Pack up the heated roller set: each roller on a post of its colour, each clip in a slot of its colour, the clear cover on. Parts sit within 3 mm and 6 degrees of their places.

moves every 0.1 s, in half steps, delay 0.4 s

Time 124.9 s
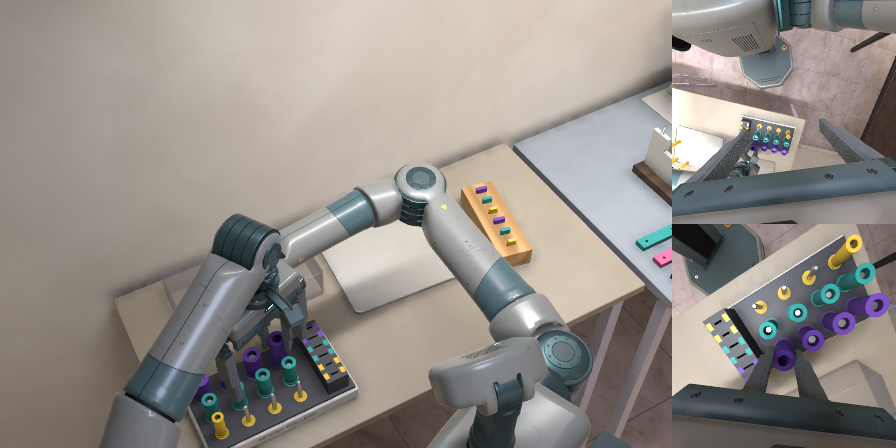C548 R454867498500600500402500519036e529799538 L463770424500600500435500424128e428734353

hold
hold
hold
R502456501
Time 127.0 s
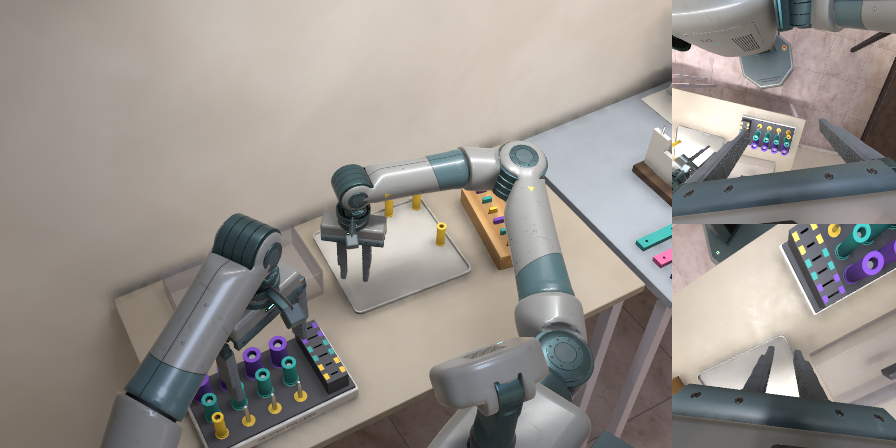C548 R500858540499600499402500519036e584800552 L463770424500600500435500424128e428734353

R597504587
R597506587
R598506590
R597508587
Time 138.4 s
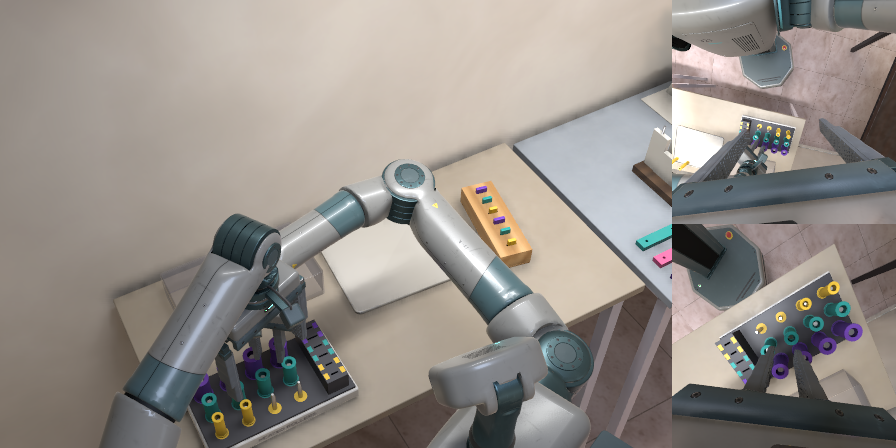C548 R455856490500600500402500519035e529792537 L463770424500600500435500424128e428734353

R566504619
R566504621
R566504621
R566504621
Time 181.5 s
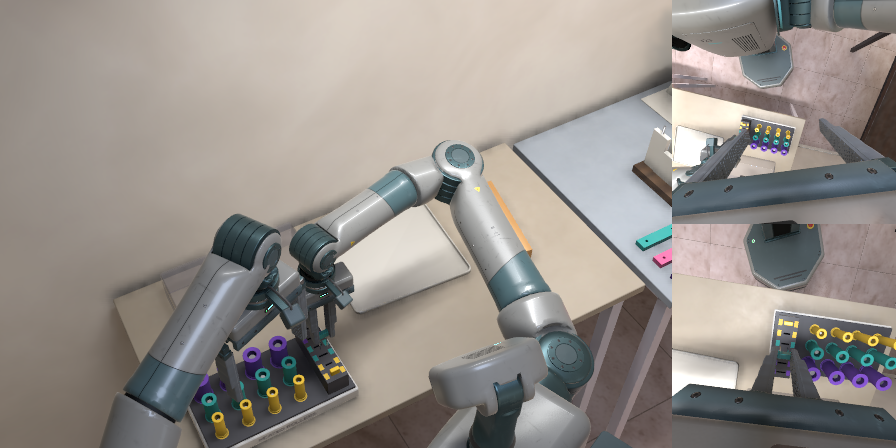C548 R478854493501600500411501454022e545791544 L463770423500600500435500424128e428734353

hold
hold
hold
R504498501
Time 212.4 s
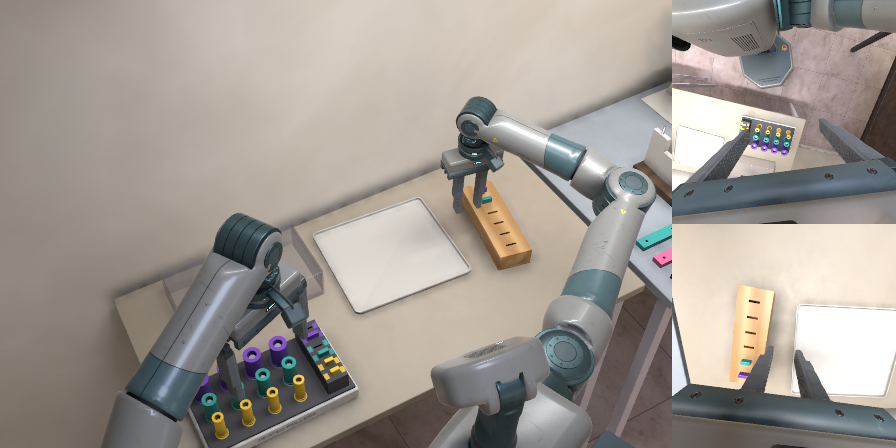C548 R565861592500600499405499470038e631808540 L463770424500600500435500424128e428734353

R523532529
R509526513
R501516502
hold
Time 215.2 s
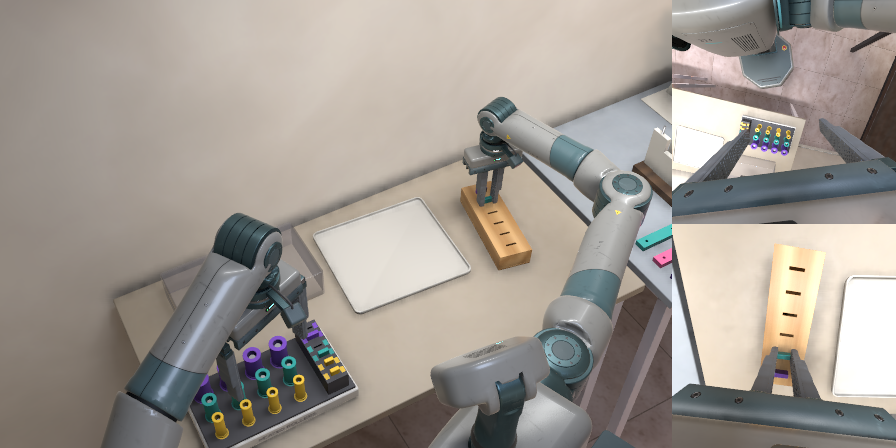C548 R577877607500600500404500472022e630811540 L463770424500600500435500424128e428735353

R497402495
R489382487
R468390463500498500500
R443412435500496500500
R421444413500494500500
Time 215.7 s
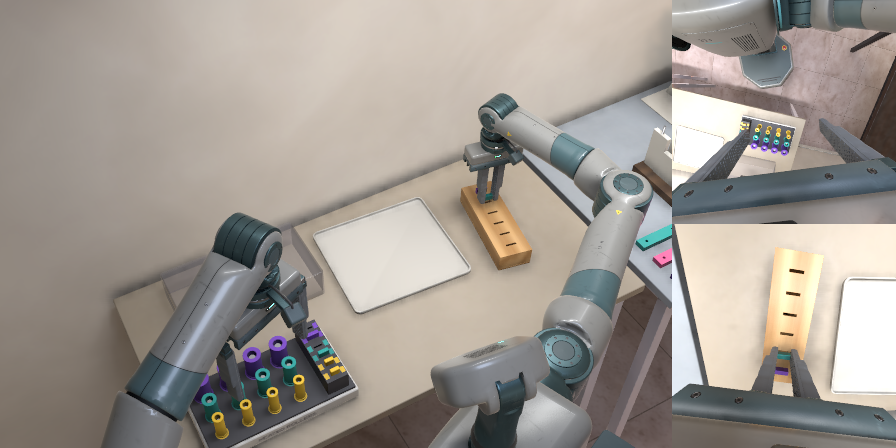C548 R577871607500600500404500472022e630809540 L463770424500600500435500424128e428735353

R412466402498494499500e486486505
R408484395498494499500
R404494394498494499500
R402498392498494501500
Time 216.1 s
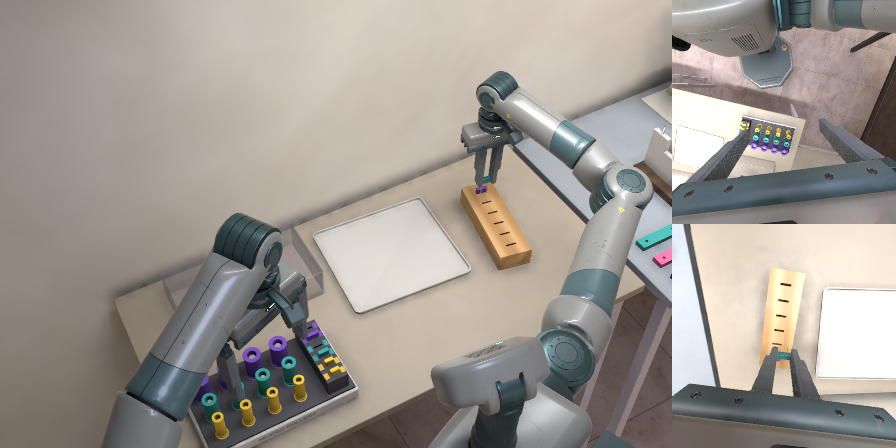C548 R571854600500600501404500471022e629806541 L463770424500600500435500424128e428735353

R402498394498494501500
R404498392
R404500392498494501500
R404500392e436486523
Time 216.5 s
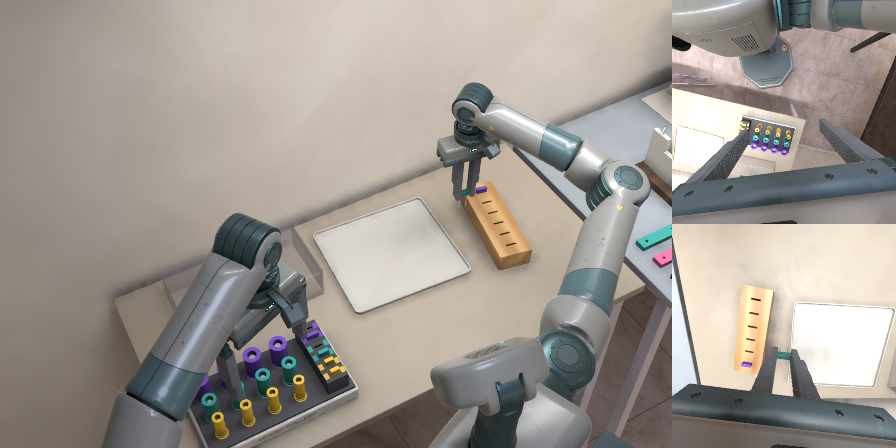C548 R555851583501600501405501468022e625805542 L463770424500600500435500424128e428735353

R404500394498494501500e428480522
R402498394498494501500
R402500394
R402498392498494499500
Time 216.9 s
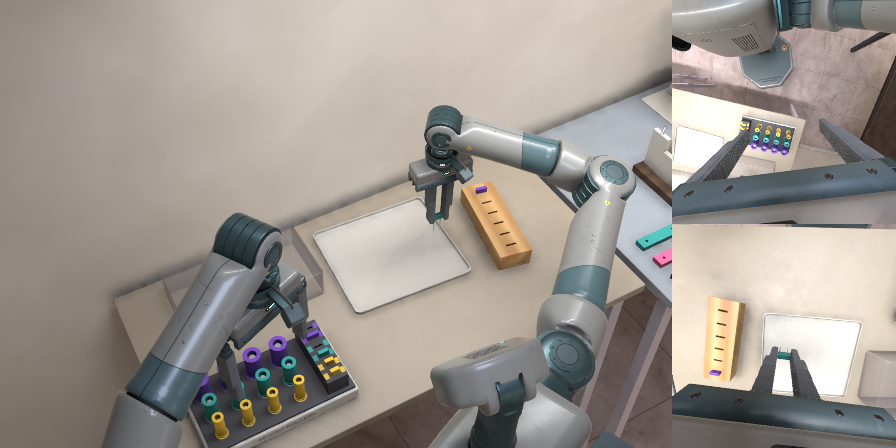C548 R538851566500600501406501465022e617803546 L463770424500600500435500424128e428735353

R404500392
R406498395500494500500e391476513
R406498395499494502500e388478508
R405498397499494502500e385476503
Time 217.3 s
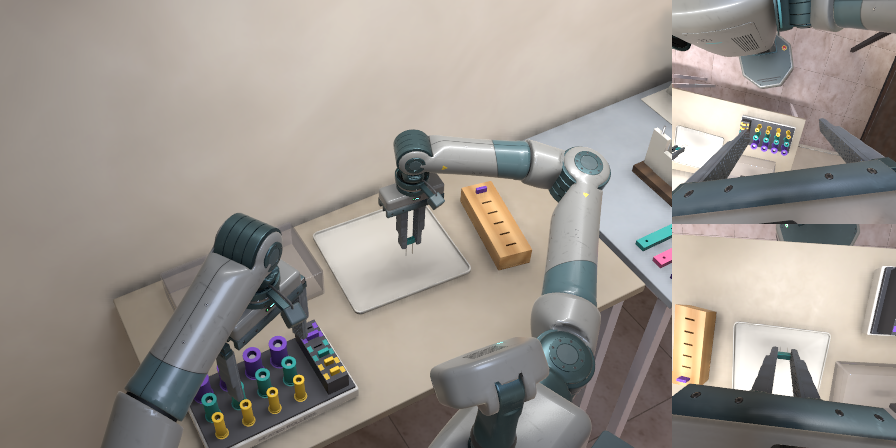C548 R522851548500600501407500462022e603800549 L463770424500600500435500424128e428735353

R409498398e383482498
R414498403498496501500e386484493
R419498408498496501500e390486488
R426498419499494502500e399488484
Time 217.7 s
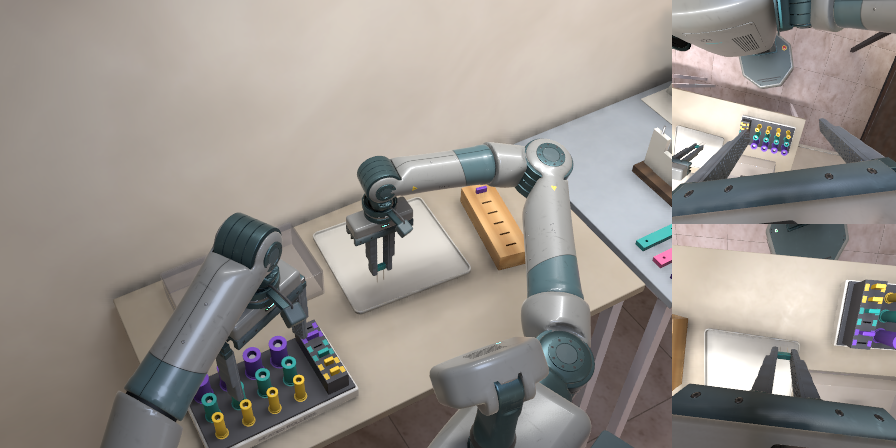C548 R505851531500600501409501459022e583796551 L463770424500600500435500424128e428734353

R433498425e406490481
R441498433499496502500e416492480
R447500441e425494480
R454504449500498500500
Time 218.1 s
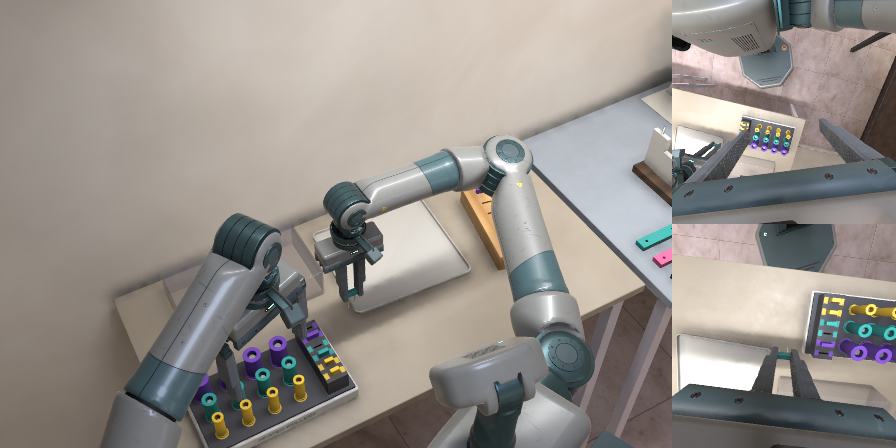C548 R490851514500600500410500457022e564793549 L463770424500600500435500424128e428734353

R462508457
R475516471
R488522484
R498522493
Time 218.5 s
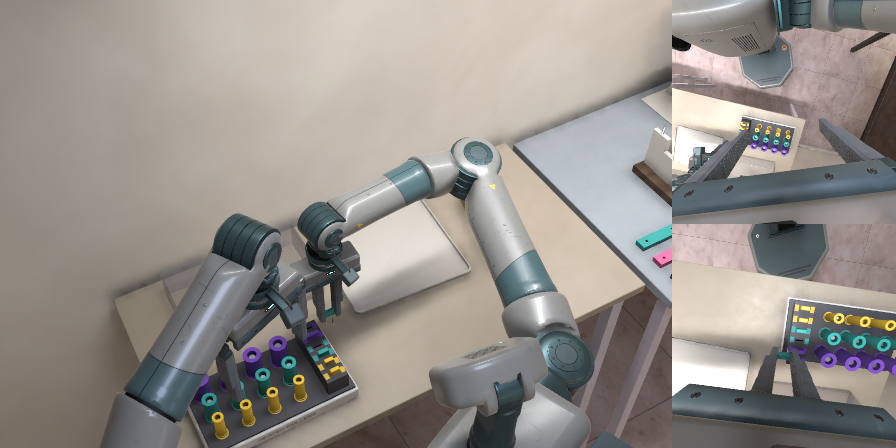C548 R480851503500600500411500455022e551791546 L463770424500600500435500424128e428734353

R502516499
hold
hold
hold
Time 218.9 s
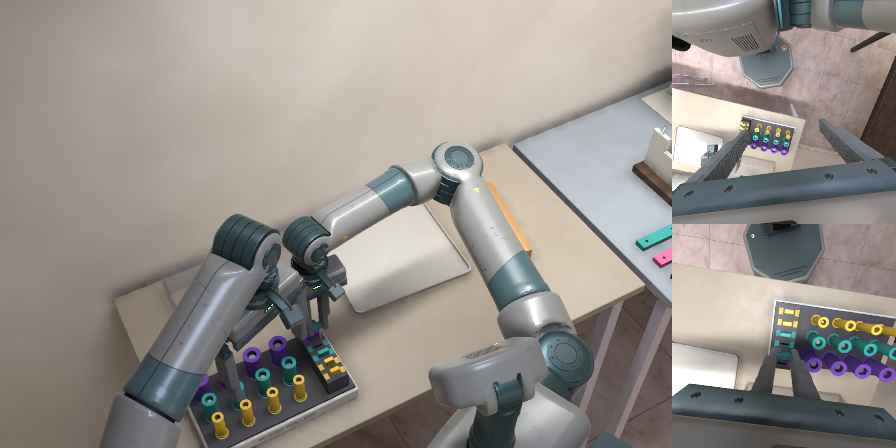C548 R475854499500600501411501455022e546793545 L463770423500600500435500424128e428734353

hold
hold
R502500499
R504500499
hold
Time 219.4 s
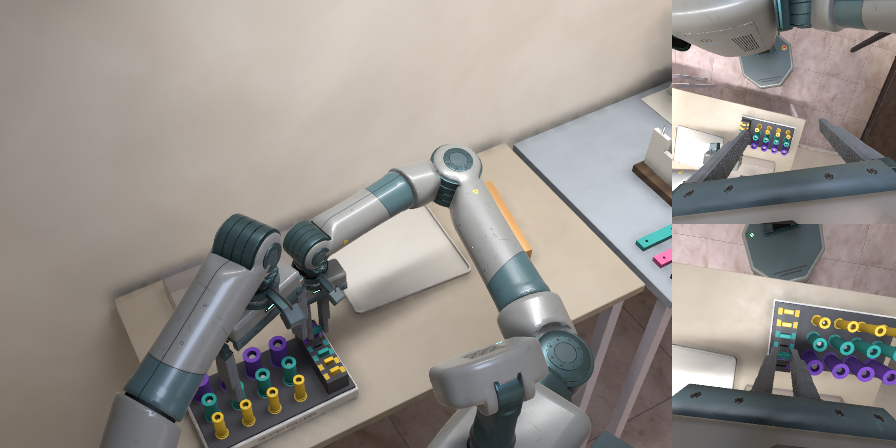C548 R475856499500600500411500455022e546793545 L463770424500600500435500424128e428734353

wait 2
R501502498
R501508498
R501514498
R501518498
R501514498
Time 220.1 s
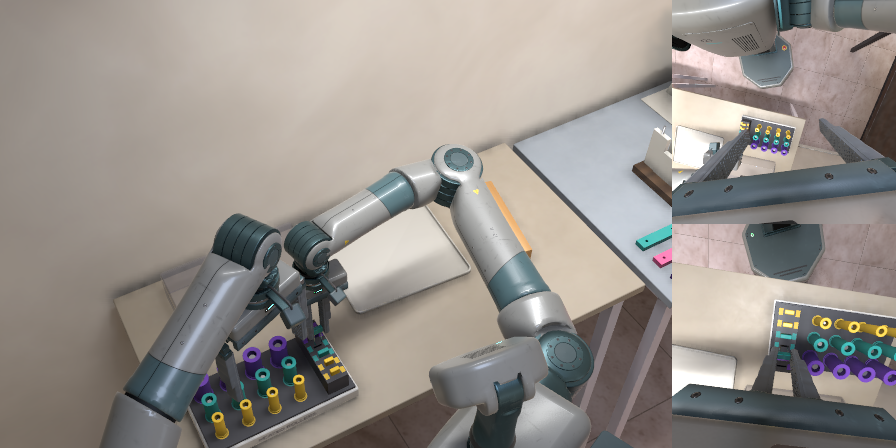C548 R476856499500600500411500455022e546793545 L463770424500600500435500424128e428734353

hold
hold
hold
R502518499
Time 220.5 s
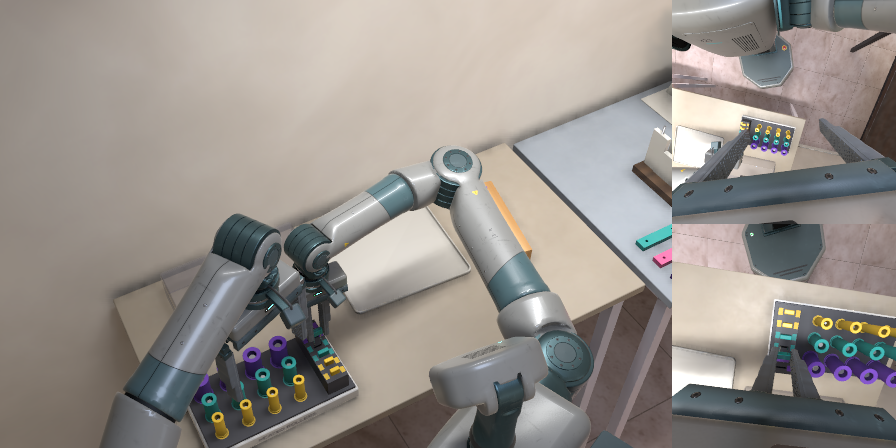C548 R475859499500600500411500455022e546795545 L463770424500600500435500424128e428734353

R502536499
R502546499
R502542499
R502528499
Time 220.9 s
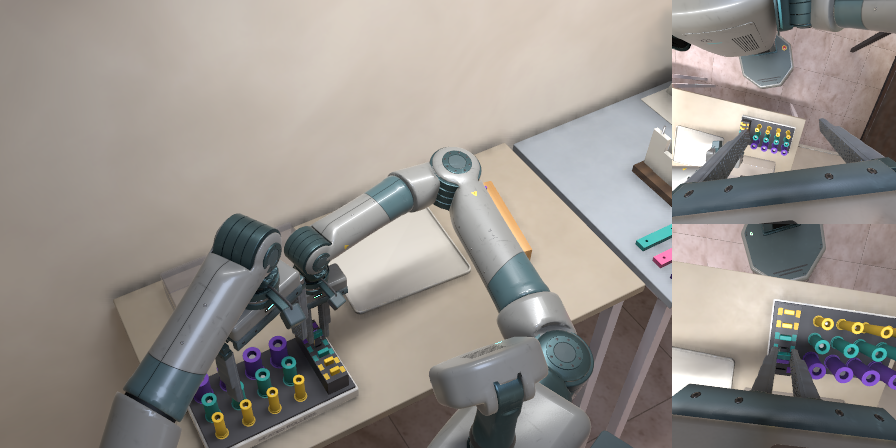C548 R475860499500600500411500455022e546796545 L463770424500600500435500424128e428734353

R502514499500500500510
hold
R501500498
hold
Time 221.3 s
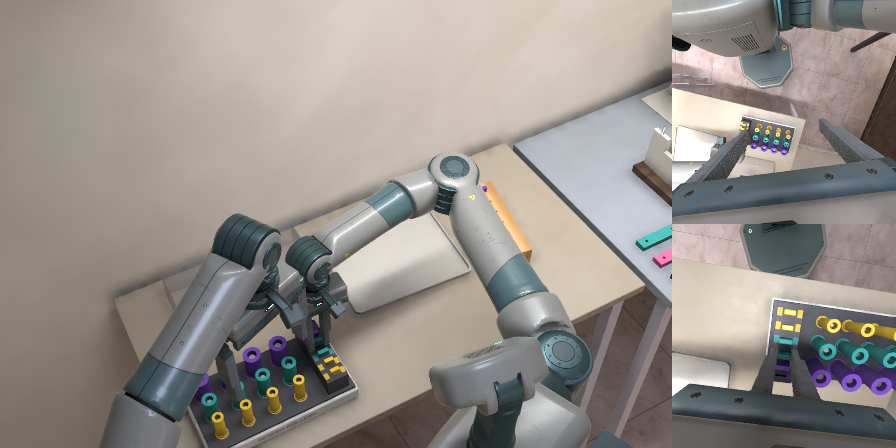C548 R475867499500600500411500455022e546800546 L463770424500600500435500424128e428734353

hold
hold
R502466499e504476499
R505436503
R526422527
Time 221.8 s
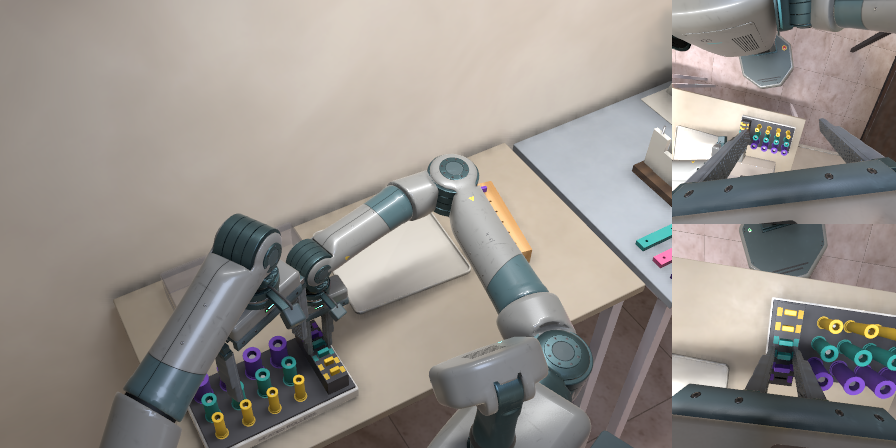C548 R475868499500600500411500455032e545801546 L463770424500600500435500424128e428734353

R551436557500502500500
R575462584500504500500
R586484597500506500510
R589498602e622512522
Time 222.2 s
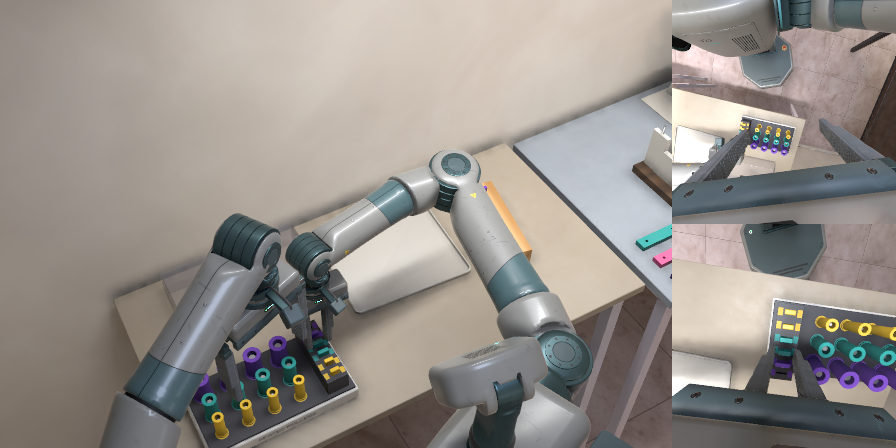C548 R476860500500600500411500455032e547796546 L463770423500600500435500424128e428734353

R589502604500506500500
R589504602
R589502602500506500500
R591504602
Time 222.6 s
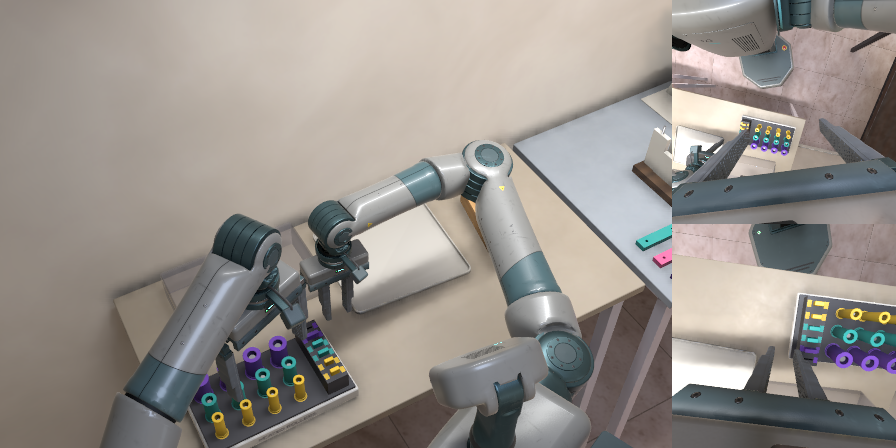C548 R490856515499600500410500457042e567796550 L463770424500600500435500424128e428734353

R589504602501506498500e603514494
R589504602
R589504602502506499500
R589504602502506499500
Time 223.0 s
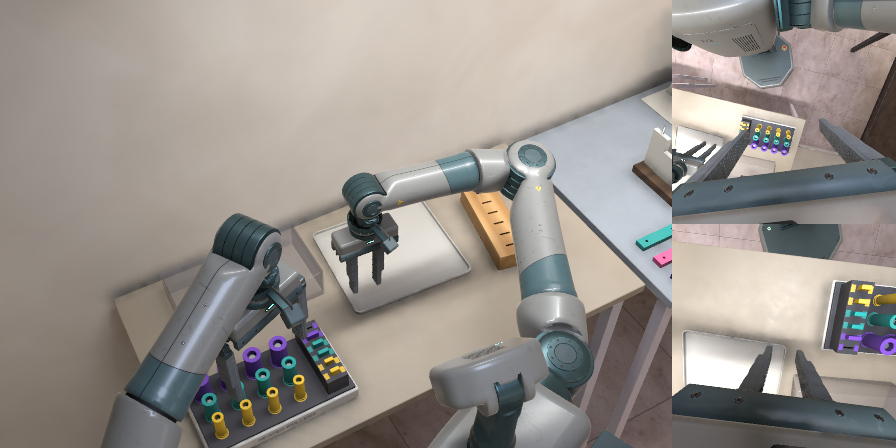C548 R503857531499600499409499459042e583799552 L463770424500600500435500424128e428735353

R589504602502506499500
R589504602
R589504602502504501500
R589504602502506501500
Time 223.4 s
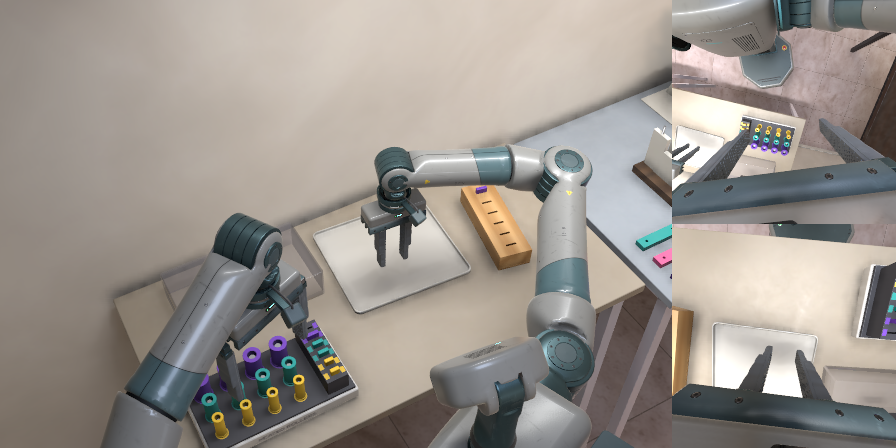C548 R520858551499600499407499462042e605802549 L463770424500600500435500424128e428734353

R589502602502506499500e543504484
R588502599501506498500
R588502599
R589504602502506499500
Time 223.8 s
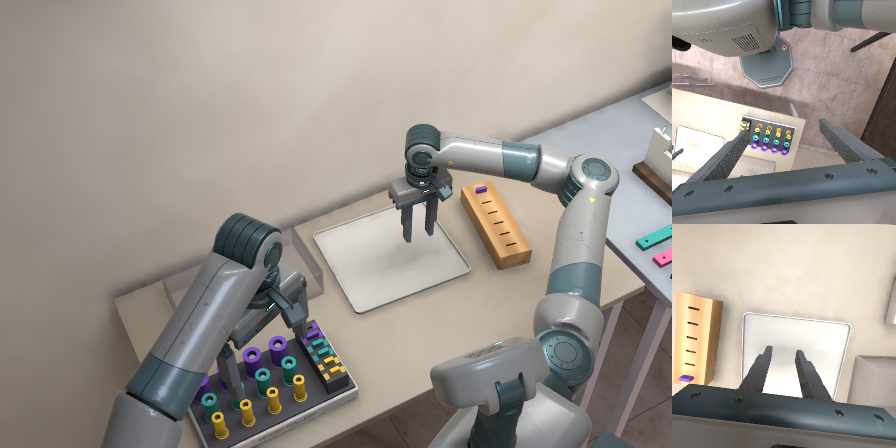C548 R535859570499600499406499465042e617805546 L463770424500600500435500424128e428734353

R589504602
R587504601502506499500
R587506601502506499500
R580512596
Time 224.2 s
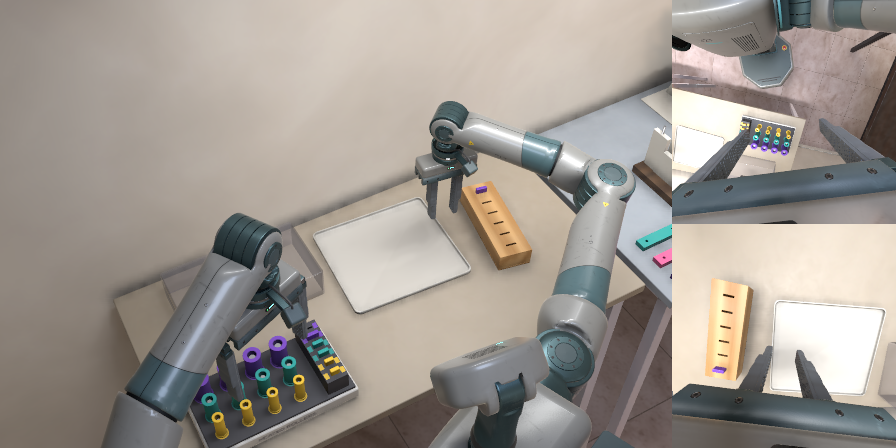C548 R551860587500600499405499468042e622806544 L463770424500600500435500424128e428735353

R574518588504504499500
R560526570504504499500e486502507
R545532551e486498507
R523532529e488504507
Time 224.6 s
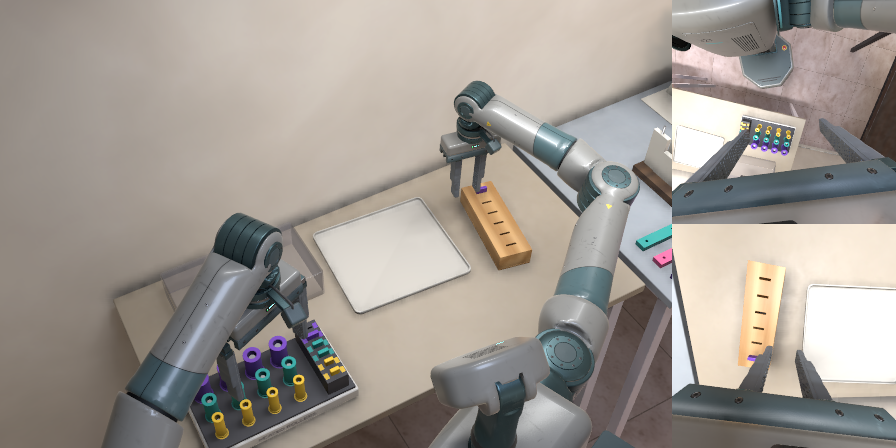C548 R566862605500600499404499471042e623807544 L463770424500600500435500424128e428735353

R509526513e496506501
R499516502502500501500
hold
hold
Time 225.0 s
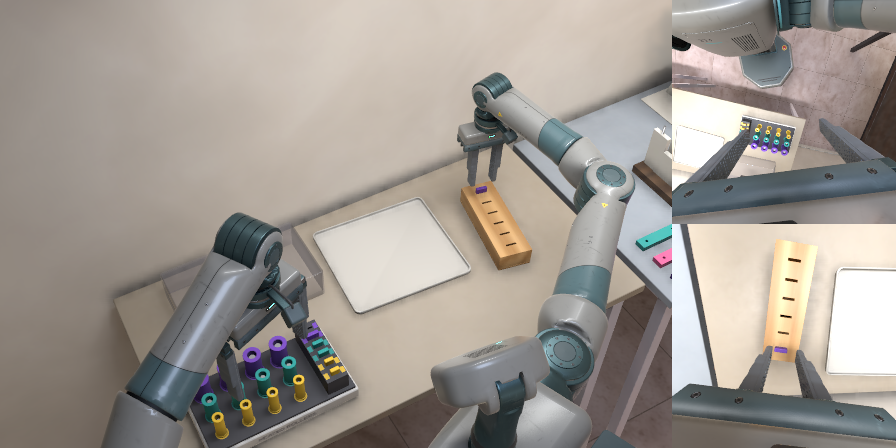C548 R574866615500600499404500473042e622807544 L463770424500600500435500424128e428734353

hold
hold
hold
hold
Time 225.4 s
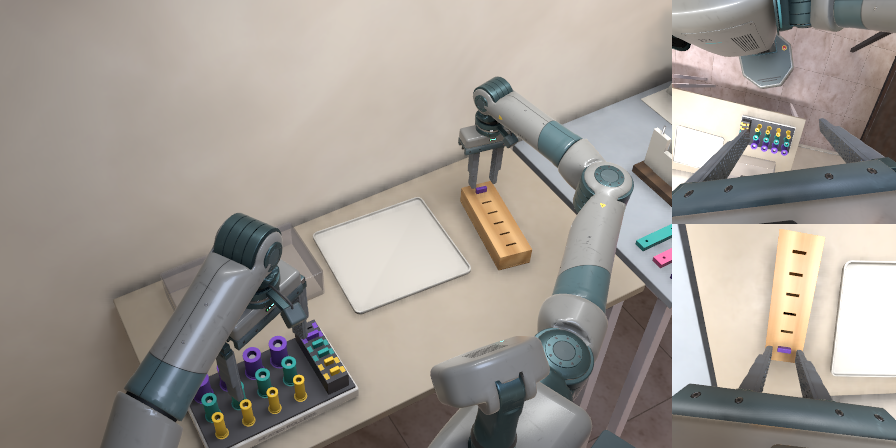C548 R575870616500600500404500472042e621808544 L463770424500600500435500424128e428734353

R499496496
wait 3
R501512498
R501528498
R501538496
R501532496
R499522496
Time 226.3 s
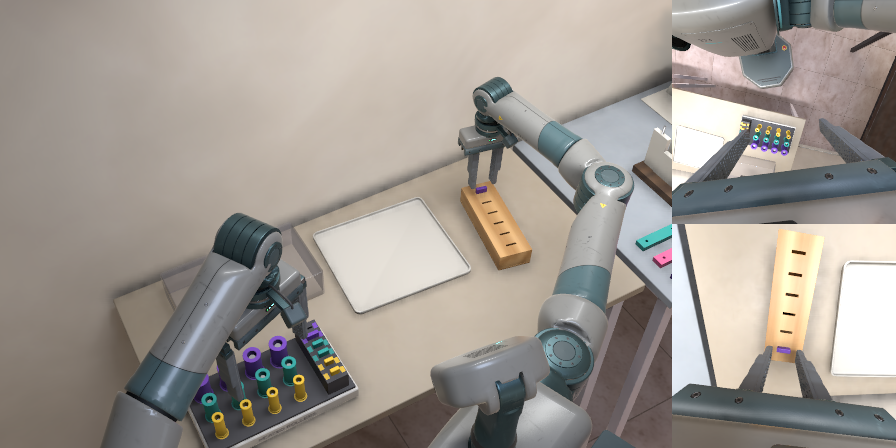C548 R575870616500600500404500472042e622808544 L463770424500600500435500424128e428734353

R499510498
hold
hold
hold
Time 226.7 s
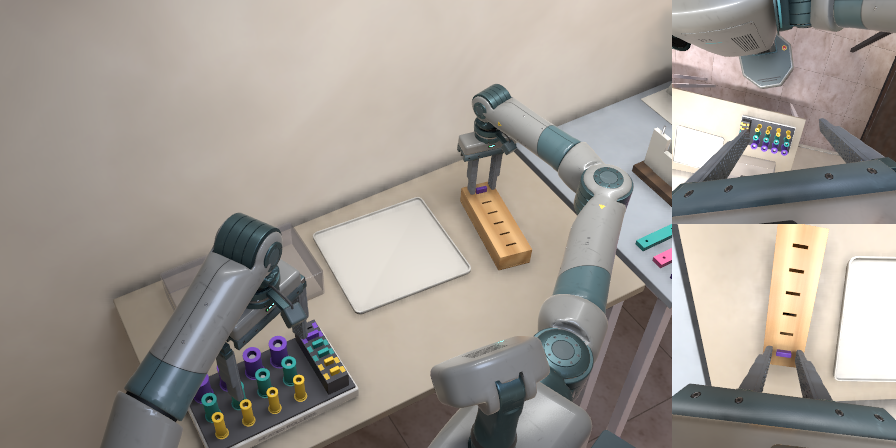C548 R575876616500600500404500472042e622810544 L463770424500600500435500424128e428734353

R501498496500500500460
R501496496500500500460
R501496496500500500472
R501496498
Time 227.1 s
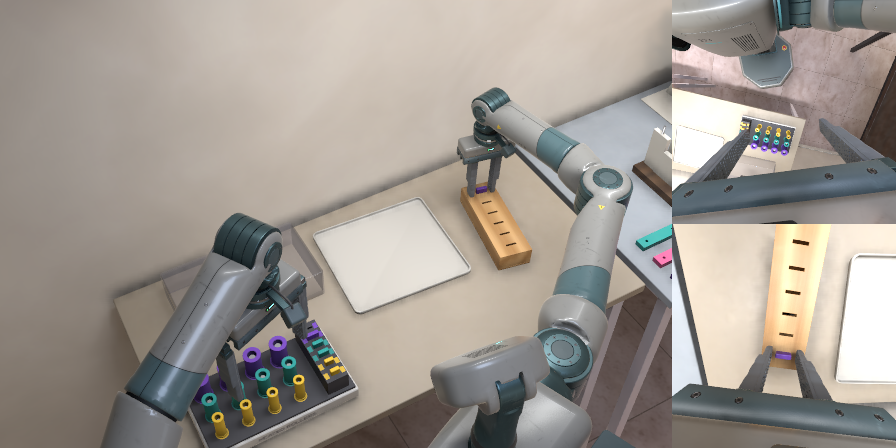C548 R574877616500600500404500472042e622810544 L463770424500600500435500424128e428734353

R501482498
R501454498
R499418496
R496388493
R479384476500498500500
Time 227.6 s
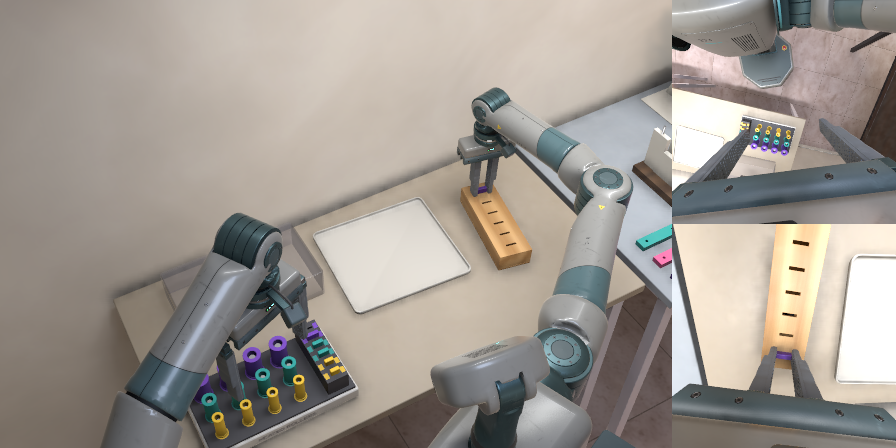C548 R575877616500600500404500472026e622810544 L463770424500600500435500424128e428734353

R453400450501496498500
R427428423499494498500
R411456406498494499500e494482500
R404476400498494499500e491492502
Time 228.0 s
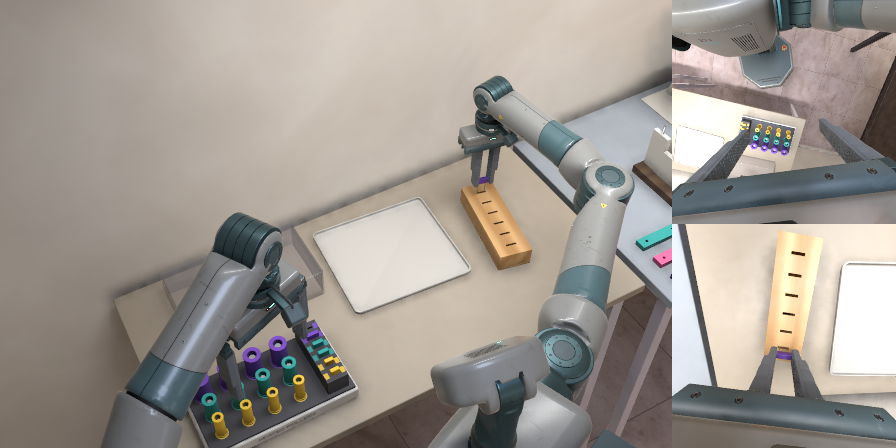C548 R574863615499600500404499472026e621806544 L463770424500600500435500424128e428734353

R403490398e484494506
R401496396498496501500e477496508
R401500396498494501500
R401500396498494501500
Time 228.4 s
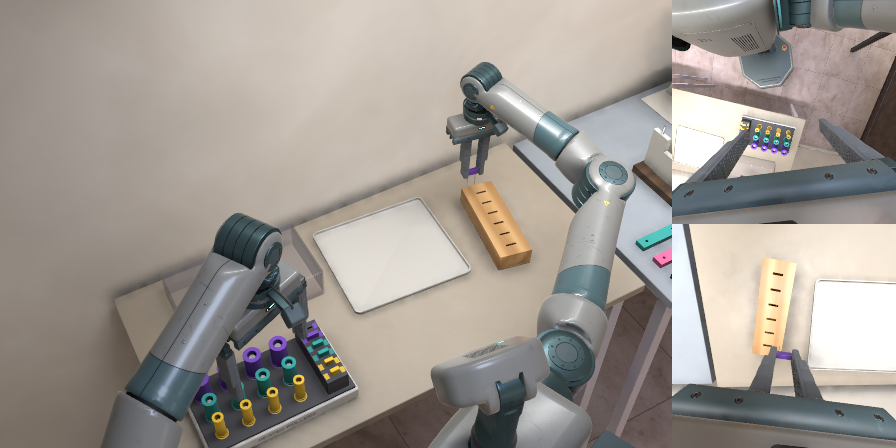C548 R562852603500600501405501470026e621803544 L463770424500600500435500424128e428735353

R399500395498494501500
R400500393498494501500
R399498395
R401498396498496501500e431486517
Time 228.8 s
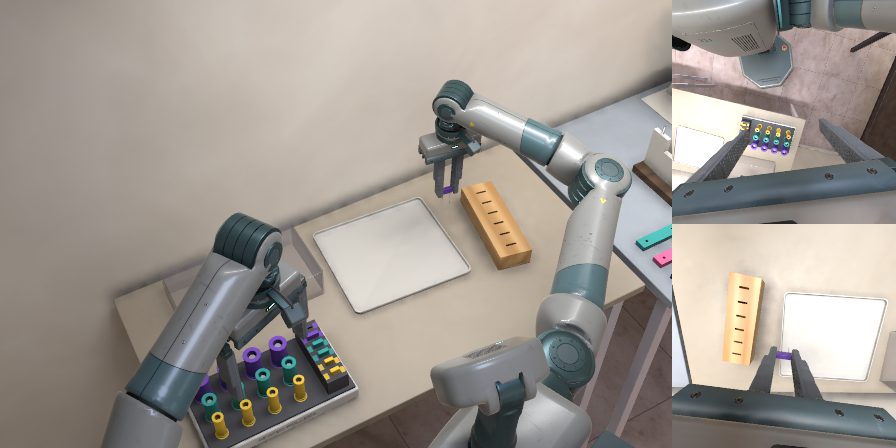C548 R545851586500600501406501467026e617803546 L463770424500600500435500424128e428735353

R401500396498496499500e421482517
R401500396498494499500e415480515
R401498396498494501500
R401498397499494502500
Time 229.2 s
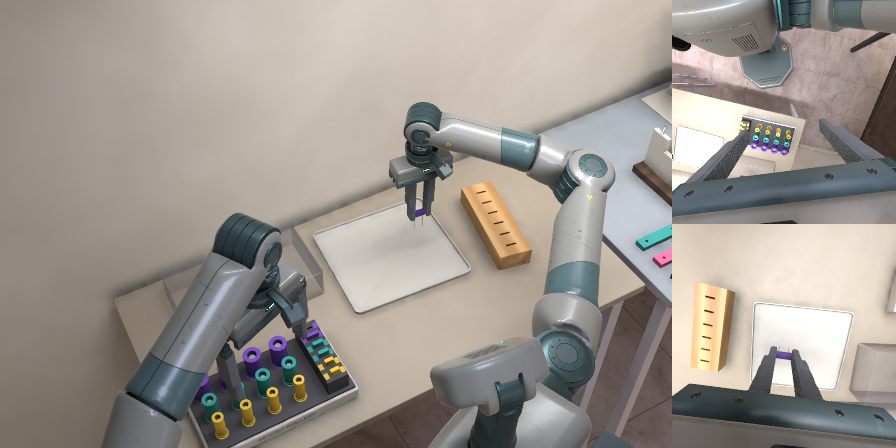C548 R528851569500600501407500464026e607801549 L463770424500600500435500424128e428735353

R403498396499494502500
R403498398
R405498399498494499500e391482498
R407498403
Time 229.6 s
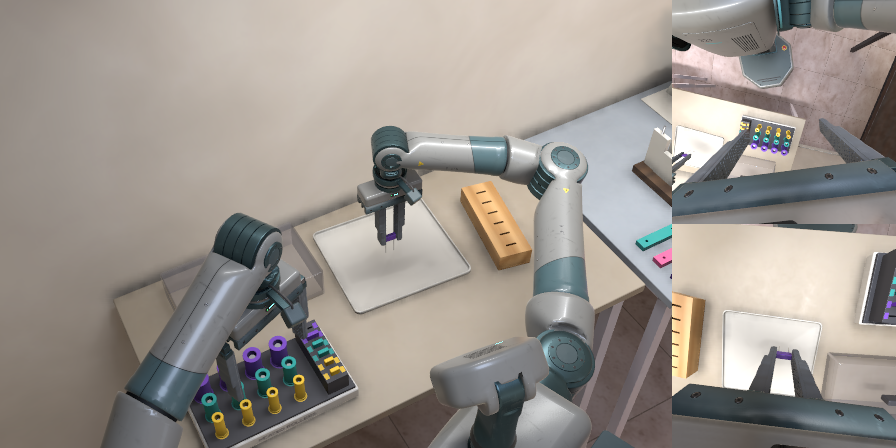C548 R511851552500600500408500461026e592798551 L463770424500600500435500424128e428734353

R412498409499494502500
R419498415499496502500
R427498423499496502500
R436498429
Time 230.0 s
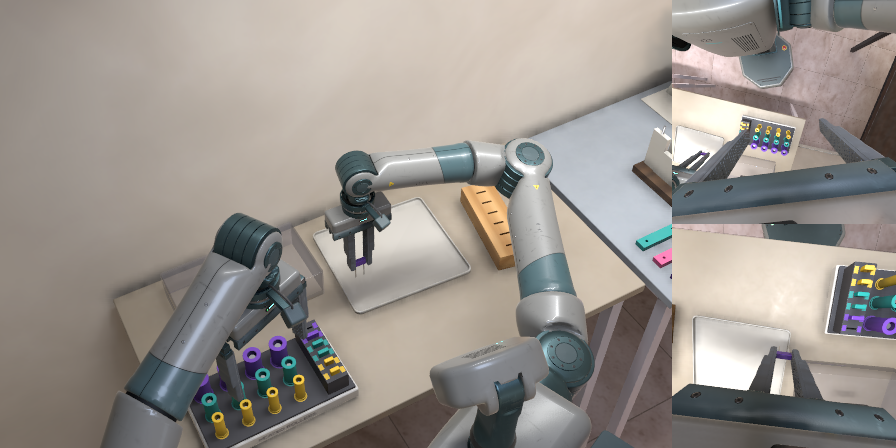C548 R494851535501600500409501458026e574795551 L463770424500600500435500424128e428734353

R442500437499496502500e426490481
R448502445
R456504453
R468510465
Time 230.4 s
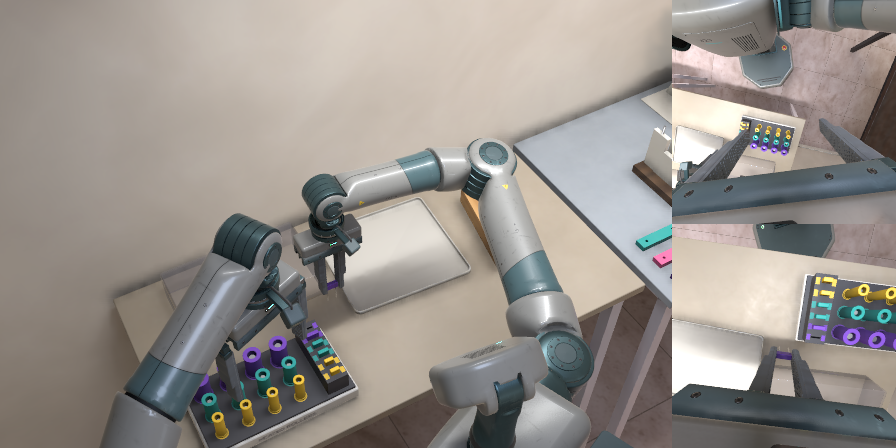C548 R482851522500600500410500456026e561794549 L463770424500600500435500424128e428734353

R481518478
R492522490
R499520496
hold
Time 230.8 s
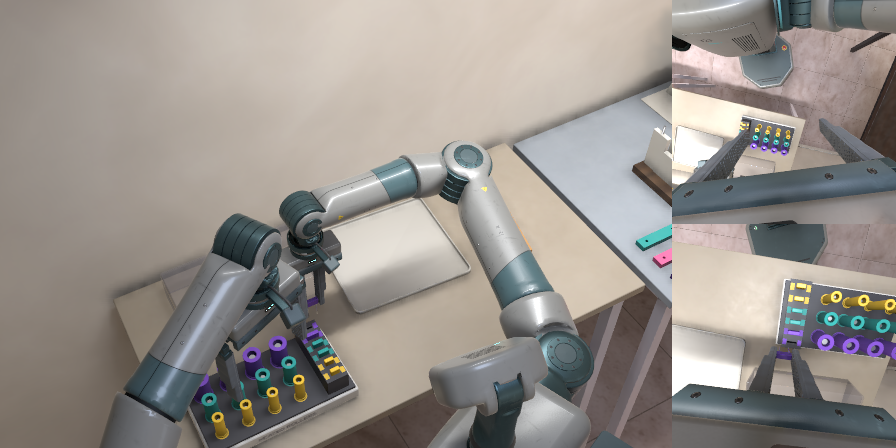C548 R471852512500600500411500455026e548793546 L463770424500600500435500424128e428734353

R502506499
hold
hold
hold
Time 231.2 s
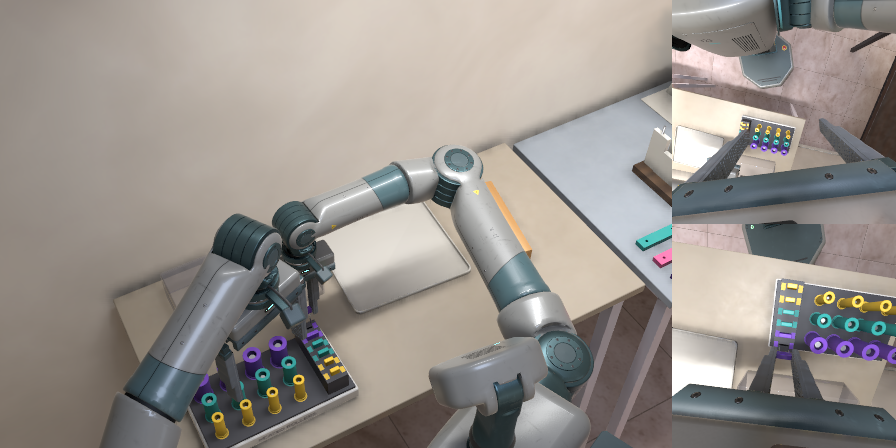C548 R469855510500600500411500455026e546795545 L463770424500600500435500424128e428734353

hold
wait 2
R502498501
hold
hold
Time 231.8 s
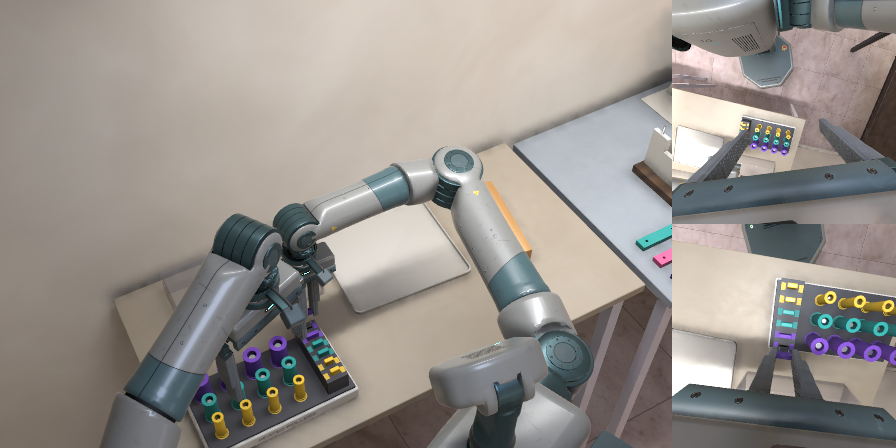C548 R469856510500600500411500455026e546795546 L463770424500600500435500424128e428734353

R502498499
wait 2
R502502499500498500500
R501508496
R501514496
R501518496
R502512499
R502506499
hold
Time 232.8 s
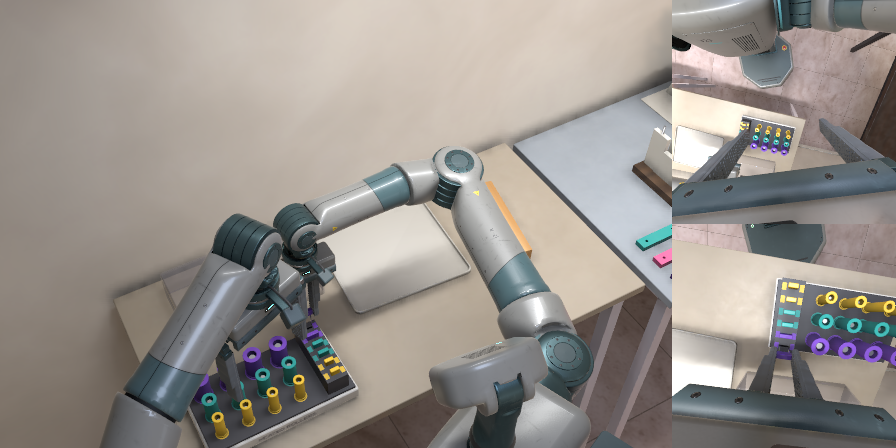C548 R470857510500600500411500454026e547796546 L463770424500600500435500424128e428734353

hold
hold
R501518498
R501536498
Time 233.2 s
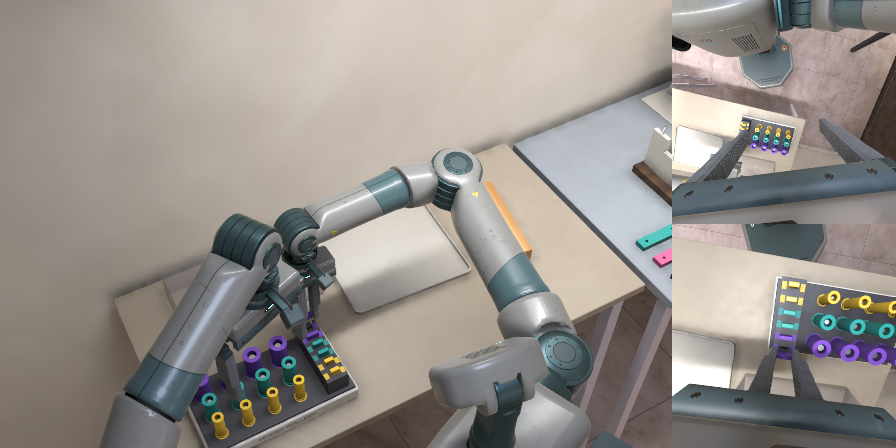C548 R470859510500600500411500454026e547797546 L463770424500600500435500424128e428734353

R502548499
R502542499
R502528499
R502514499500500500510
R501504498
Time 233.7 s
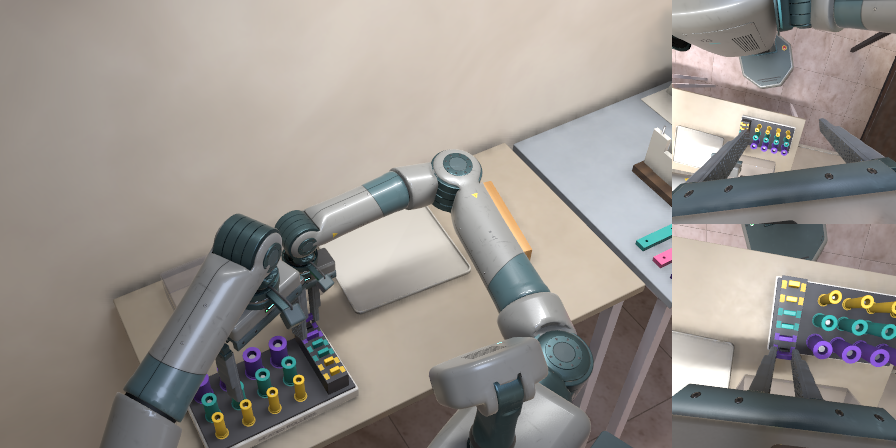C548 R470863510500600500411500454026e546800546 L463770424500600500435500424128e428734353

hold
hold
hold
hold
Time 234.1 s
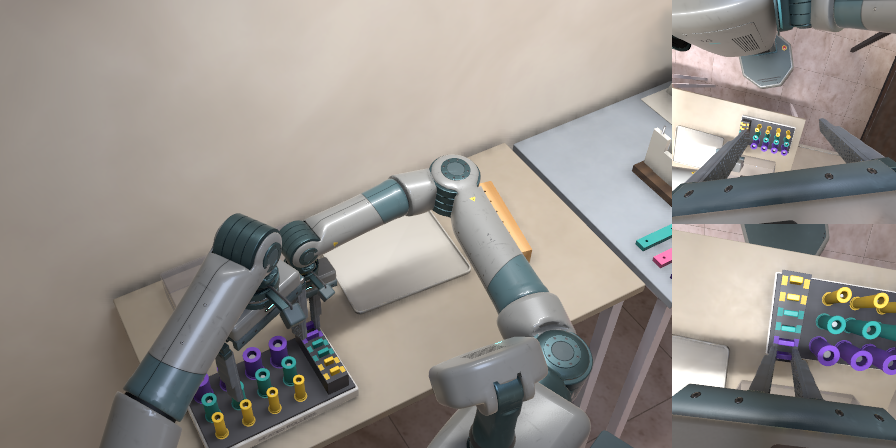C548 R470868510500600500411500454036e546802546 L463770424500600500435500424128e428734353

R502466499
R500436500500502500500e499464496
R491426510502514501500e494456492
R482442520501528498500e488464491
R472464530500540500500
